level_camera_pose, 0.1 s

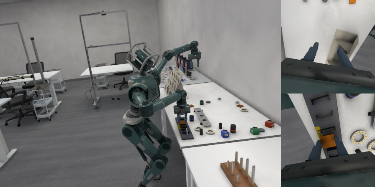R 229 687 1314, 0 100 0, 100 0 -3, 39. L 476 430 1920, -1 100 0, -100 -1 -9, 56. Base. Camera 747, -3 32 95, 99 11 0
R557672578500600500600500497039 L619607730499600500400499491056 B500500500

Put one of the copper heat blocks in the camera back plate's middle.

R559675579500600500600500497029 L619608730
